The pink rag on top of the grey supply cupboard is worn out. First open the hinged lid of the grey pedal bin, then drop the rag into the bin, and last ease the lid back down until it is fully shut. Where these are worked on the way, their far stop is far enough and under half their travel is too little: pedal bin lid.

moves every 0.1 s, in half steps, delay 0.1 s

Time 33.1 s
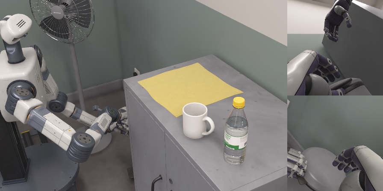C533 R461794649514595529559469574060t515509625i521584626m504584626r487585622l473587609e424740537 L460831673585521452488597522020t515471625i521436626m504436625r487435622l473433609e359791701

hold
Lt500501500
hold
Lt500511500i500489500m500489500r500490500l500489500
Lt500518500i500482500m500486500r500486500l500487500
Lm500486500l500488500
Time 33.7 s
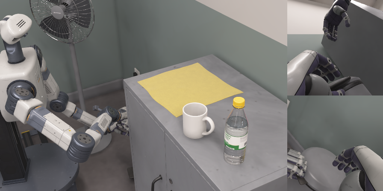C533 R461794649514595529559469574060t515509625i521584626m504584626r487585622l473587609e424740537 L460832673585521452488597523032t515476625i521430626m504430625r487430622l473427610e360791701

Lm500491500r500491500l500492500
hold
hold
hold
hold
L490500498
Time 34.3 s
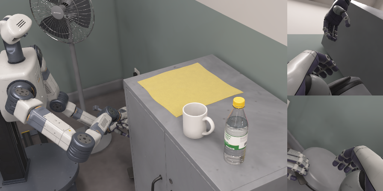C533 R461794649514595529559469574060t515509625i521584626m504584626r487585622l473587609e424740537 L460832673585521452488597523056t515489625i521418626m504418625r487418622l473416610e360791701

L474500495502500501500
L453500489504500501500
L433498485504500501500e413514497
L417496481502502501500e401510495
L409496480
